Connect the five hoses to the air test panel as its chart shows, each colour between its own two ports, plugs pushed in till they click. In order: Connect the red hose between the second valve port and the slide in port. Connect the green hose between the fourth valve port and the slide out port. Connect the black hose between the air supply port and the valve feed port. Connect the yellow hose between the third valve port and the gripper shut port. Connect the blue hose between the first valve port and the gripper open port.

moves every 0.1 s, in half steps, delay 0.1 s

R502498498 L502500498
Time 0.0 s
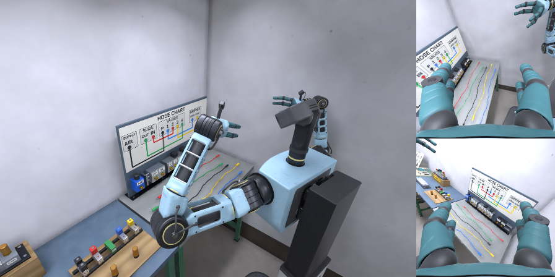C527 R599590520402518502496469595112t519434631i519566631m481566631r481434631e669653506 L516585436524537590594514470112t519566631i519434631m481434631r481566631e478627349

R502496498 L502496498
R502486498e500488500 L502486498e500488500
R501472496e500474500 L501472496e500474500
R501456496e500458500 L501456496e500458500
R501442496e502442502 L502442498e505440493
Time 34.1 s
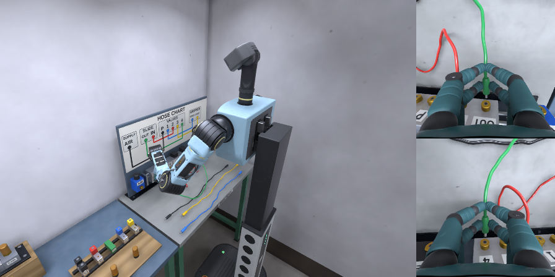C527 R486703554500599487447489416000t519494631i519506632m481511631r481488630e561650543 L441703490514599505442512419000t519505631i519494631m481490630r481513630e468645419

hold
hold
hold
L502498498
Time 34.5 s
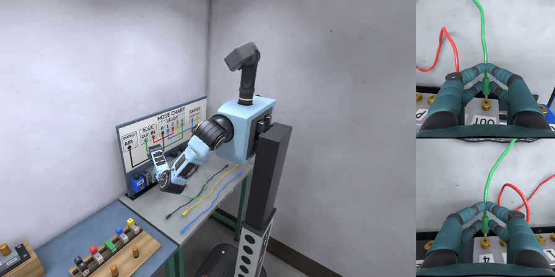C527 R485703555500599487447489416000t519494631i519506632m481511631r481488630e560649543 L441703491514599505442512419000t519505631i519494631m481490630r481513630e468645420

hold
hold
hold
hold
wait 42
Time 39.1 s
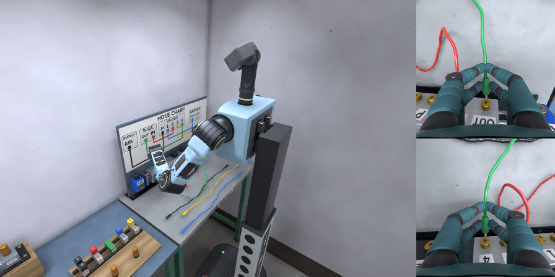C527 R485703555500599487447489416000t519494631i519506632m481511631r481488630e560649543 L441703491514599505442512419000t519504631i519494631m481490630r481513630e468645419

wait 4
R496498501500504498500 L497498503500504498500
R493498504497506497500 L493498506497506495500
R487498507 L490498508
R488498509 L488498509
R488498509 L488498509
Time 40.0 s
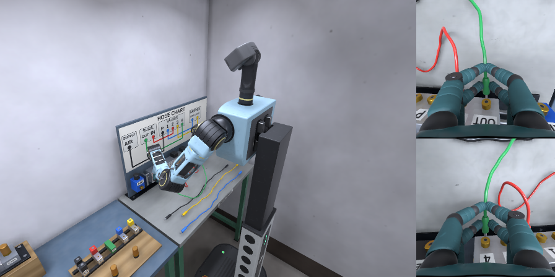C527 R484703555501599486445489417000t519494631i519506632m481511631r481488630e558649543 L440703491516599504441512421000t519504631i519494631m481490630r481513630e467644422

R490498508 L488498509
R488498509 L488496509
R486498509 L486498511
R482498512 L482498512
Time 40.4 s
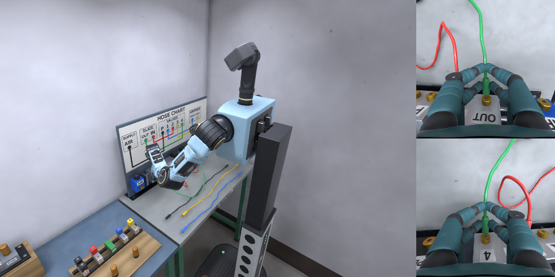C527 R482703557501599486444489418000t519494631i519506632m481511631r481488630e555648544 L438703493516599503440512421000t519504631i519494631m481490630r481513630e466643424

R479498515 L479498515
R477500517 L477498517
R477500517 L477498517
R479500515 L479500515
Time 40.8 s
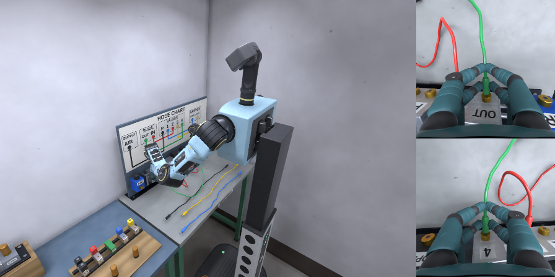C527 R480702558502599486444489418000t519494631i519506632m481511631r481488630e552647545 L436703494517599503440512421000t519504631i519494631m481490630r481513630e465642427

R482500512
R491500506 L491500506
R500498500 L500498500
R503500497 L503500497
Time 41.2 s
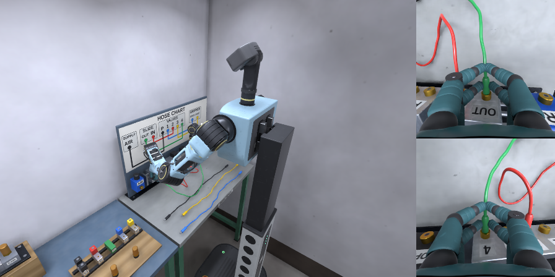C527 R479702559502599486444489418000t519494631i519506632m481511631r481488630e551646545 L435703495517599503440512421000t519504631i519494631m481489630r481513630e464641429

R507500496 L507500494
R507498496
R507498496
L505498497
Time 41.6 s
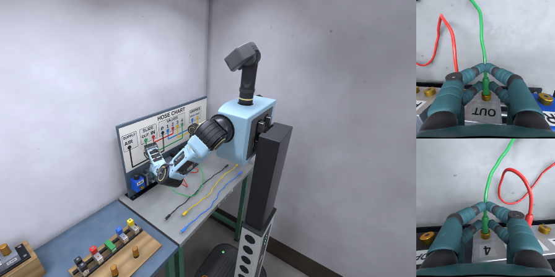C527 R480703558502599486444489418000t519494631i519506632m481511631r481488630e553647545 L435703495516599503440512421000t519504631i519494631m481489630r481513630e465642427

hold
hold
hold
R503498497t500520488i500469478m500471482r500529483 L503498497t500479487m500528483r500472483
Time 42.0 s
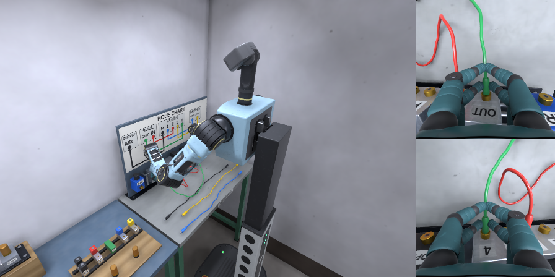C527 R480703558501599486444489418000t519494631i519506632m481511631r481488630e553647545 L435703494516599503440512421000t519504631i519494631m481489630r481513630e465642426

R502498500t500512493i500478486m500479489r500521489 L502498500t500487492i500521487m500520489r500479489
Rt500497498i500498496m500496497r500505497 L500498500t500503498i500502496m500504497r500495497
R502494500t500487500i500513499m500508500r500494500 L502494500t500514500i500488500m500492501r500506501
R506480499t500485501i500515500m500510501r500492501 L503478495t499516501i500485501m500490501r500508501
R514462499502504502500i500515501m500510501r500492501 L506462489503498503500t500512501m500490501r500508501
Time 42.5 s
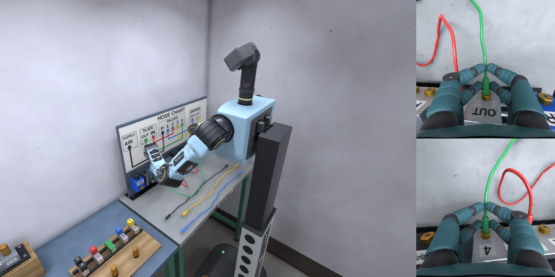C527 R480702558501599486444489418007t519487630i519510630m481514630r481485630e553647545 L435703494516599503440512421006t519512630i519490630m481486630r481515630e465642426

R538454498511514514500t500495501i500507501m500505501r500495501 L518454469510486516500t500505500m500495500r500505500
R565456496522528528500m500501500r500498500 L532456450519470533500i500497500r500501500e544530390
R588470491532544542500t500501500e662536452 L547468432530454545500i500499500e572534353
R602482490536558552500e687526428 L557480422540442551500e597526337
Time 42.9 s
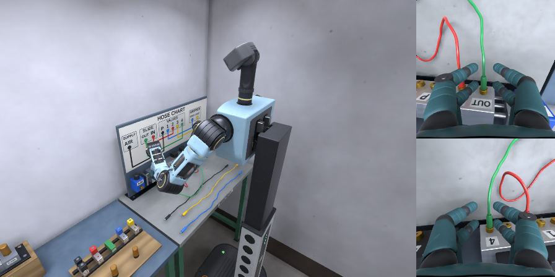C527 R485696559492599493438490422025t519479631i519520631m481521631r481479631e561649544 L437696490505599510446511416024t519520631i519480631m481479631r481521631e467644418

R608494491534568554500r500501500e689508408 L560492417545432545500
R609498494528576551500e677490392 L560498419545424537500
R608502497516582546500e650476379 L554500421544418521500
R609502501502588536500e618468374 L552500419539414508500
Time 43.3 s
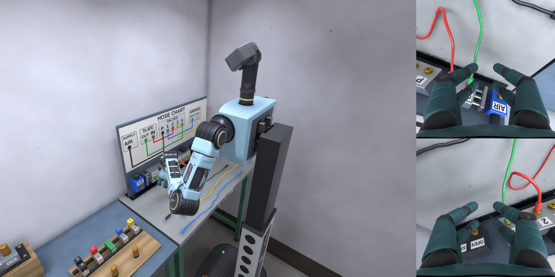C527 R501695558467593517418481446025t519480631i519520631m481521631r481480631e590652532 L446695478475593528476522405025t519520631i519479631m481479631r481520631e483647394

R611504504489590525500e580470378 L550502418531412491500
R612504508478592513500e547474389 L547504414524410476500
R613510512467592501500e517484408 L543508415515410466500
R610518515459590492500e492494428 L537516416507412458500
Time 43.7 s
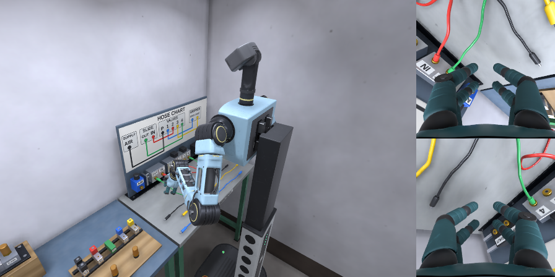C527 R518695559466590528406467491024t519480631i519520631m481521631r481480631e605648514 L453695466466590529522537410025t519520631i519479631m481479631r481520631e503645381

R602536519454584487500 L530536420500414453500
R591554521454576486500 L525554427498420453500
R572564521459562491500 L517566439497432460500
R555564517468548495500 L513566454497448470500
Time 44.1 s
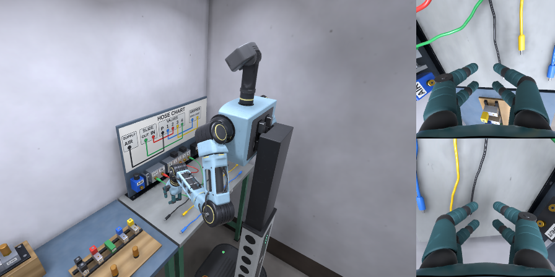C527 R533701562481597518411476539024t519480631i519520631m481520631r481480631e604648504 L458701453478596518567528431025t519520631i519479631m481479631r481520631e515645382

R535546511481530496500 L508548472498466482500
L505528485
hold
L502504498500498498500
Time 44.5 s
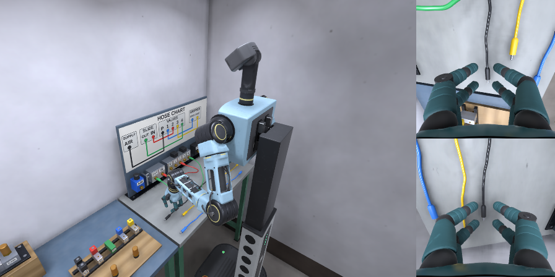C527 R539708564485598509419483556024t519480631i519520631m481520631r481480631e600649504 L460708448485598514581520445025t519520631i519479631m481479631r481520631e519646385

hold
L500500500
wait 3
R500500500 L498500500
R498500502
L498500500
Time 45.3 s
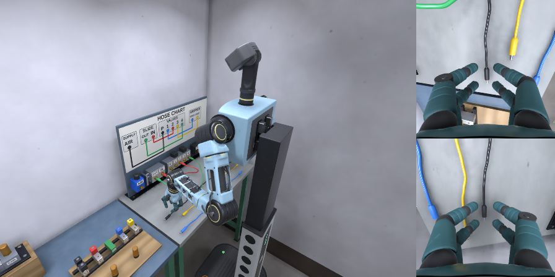C527 R539709564486599509419483556024t519480631i519520631m481520631r481480631e600649504 L460709448486598514581519445025t519520631i519479631m481479631r481520631e519646385

hold
R500500500
hold
hold
R497522505492500493500 L492522500496496491500
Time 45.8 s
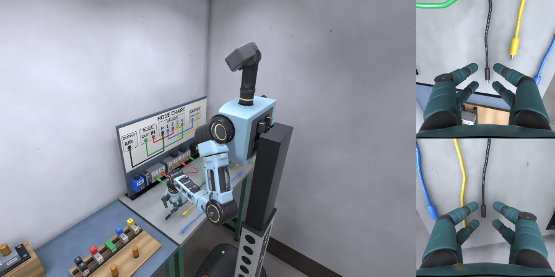C527 R539709564486599509419483556024t519480631i519520631m481520631r481480631e600649504 L459709448486598514581519445025t519520631i519479631m481479631r481520631e518646385

R494542510485500487500 L486542501489492480500
R492560512480502482500 L482560504484490473500
R492564510479502480500 L485564505484490473500
R495558505484502485500 L491558506487494480500
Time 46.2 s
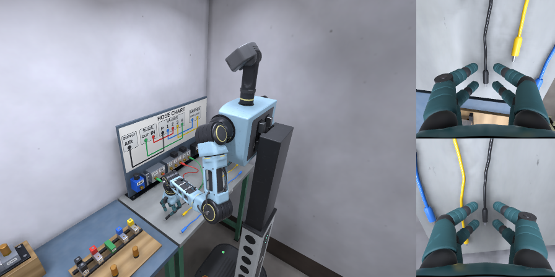C527 R538715565492600502418493557024t519480631i519520631m481520631r481480631e596652508 L457715448495600508585508447025t519520631i519479631m481479631r481520631e514649390

R498544500 L498546502
R502528498 L502528500
hold
hold
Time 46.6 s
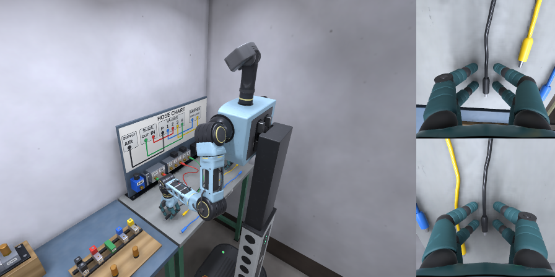C527 R538722565498600497419500558024t519480631i519520631m481520631r481480631e592653513 L457722449502600504586500449025t519520631i519479631m481479631r481520631e510652395

hold
Rr500499500
hold
Rt500505500i500494500m500495500r500505500 Lt500496500i500506499m500504500r500496500
Rr500505500 L500502500
R500504498t500505500i500494500m500495500 L500504500t500496500
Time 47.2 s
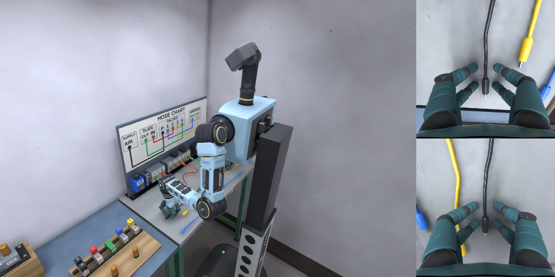C527 R538722565498600497419500558023t519481631i519520632m481520631r481481631e591653513 L457722449502600503586500449023t519520631i519480631m481480631r481520631e510652395

Rt500505500i500494500m500495500r500505500 Lt500496500i500505500m500504500r500496500
Rt500505500i500494500m500495500r500505500 Lt500496500m500504500r500496500
Rt500505500i500494500m500495500 Lt500496500i500504500
R500504500t500506500i500494500m500495500r500505500 Lt500496500i500504500m500504500r500496500
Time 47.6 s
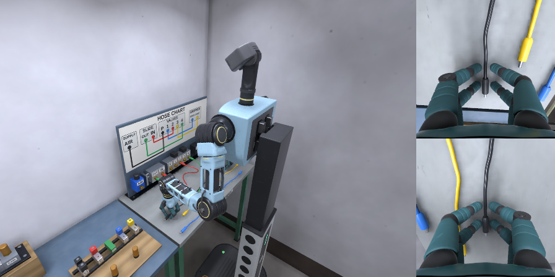C527 R538722565498600497419500558008t519488631i519512632m481515631r481486631e591653513 L457723449502600503586500449011t519514631i519487631m481484631r481516631e509652395

Rt500505500i500494500m500499500r500499500 Lt500496500i500504500
Rt500506500i500493500 Lt500496500i500504500m500504500r500496500
Rt500507499i500492499 Lt500496500i500504500m500499500r500501500
Rt500504498i500495497m500498499r500502499 Lt500495500i500505500
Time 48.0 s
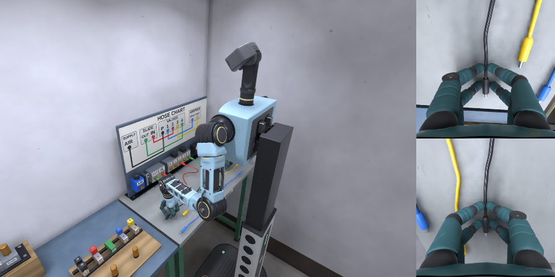C527 R538722565498600497419500558002t519491632i519509633m481514631r481487631e591654513 L457722449502600503586500449003t519510631i519490631m481486631r481514631e509652395

Rt500512494i500483491m500485494r500516494 Lt500495500
Rt500520489i500471483m500474487r500527487 Lt500494500i500506500
Rt500524486i500465477m500468482r500532482 Lt500494498i500508497m500505499r500495499
Rt500524486 Lt500486493i500521489m500518493r500482493
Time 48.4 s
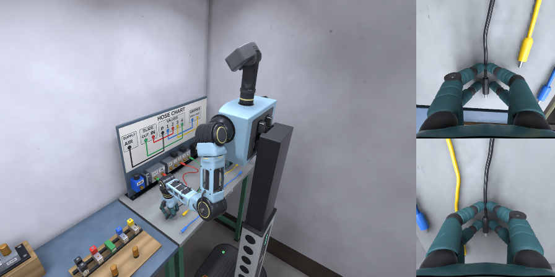C527 R538722565497600497419500558000t519492632i519508632m481512631r481488631e591654513 L457722449502600504586500449001t519508632i519491632m481486631r481515631e509652395

Lt500478487i500531480m500529485r500472485
Lt500476485i500534477m500530482r500470483
L500504500t500476486i500533478m500529483
hold
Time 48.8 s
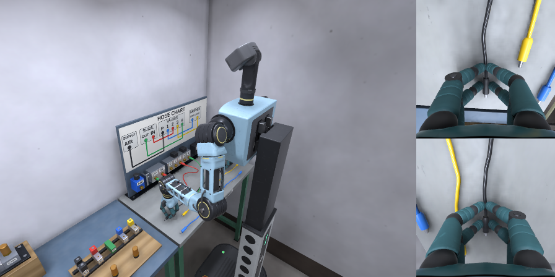C527 R538722565498600497419500558000t519492632i519507632m481512631r481489630e591654513 L457723449502600504586500449000t519508632i519492632m481489630r481512630e509652395

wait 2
R500500498500498500500 L500500500
R492480490502494502500 L500480502504506507500
R481458478506490507500 L500458502505516515500
R459434462516478515500 L497440505509534531500
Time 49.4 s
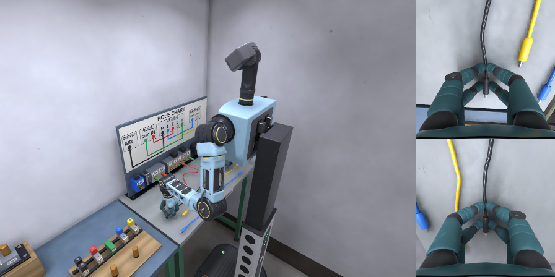C527 R537721565497600498418499557000t519492632i519508632m481512631r481489631e592654513 L457721449500600504585502448000t519508632i519492632m481489630r481512630e510652395

R439420448526466523500 L493434508512550545500
R420416436537450531500 L490434508510562555500
R404416427543438538500 L486438511507570558500
R394428417545428539500 L483442514500574555500
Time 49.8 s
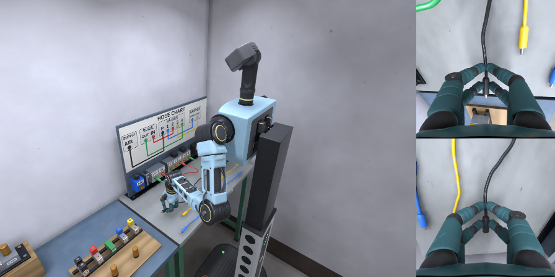C527 R528709557485598510410482539000t519492632i519508632m481512631r481489631e596651508 L455711450479597512566523428000t519507632i519492632m481489630r481512630e512647386

R386442408541420536500 L477448517495578550500
R380460399535412527500e514496517 L468452521487580542500
R379472395527408519500e486512540 L460458525478582531500
R376484394516404507500m500469481e447528559 L452468531469582517500
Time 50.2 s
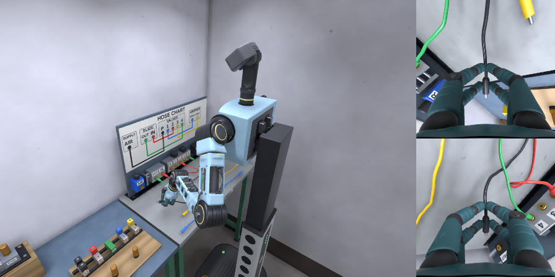C527 R509701543462590519408462493000t519492632i519507632m481512631r481489631e602649506 L450703453461590521523532408000t519507632i519492632m481489630r481512630e508641376

R375490396505402495500e410538573 L446480532462582504500
R374494401492402481500e367540576 L440490534459578489500
R371498405482406473500 L438496534455574473500
R369502416473412469500 L436502535455570461500
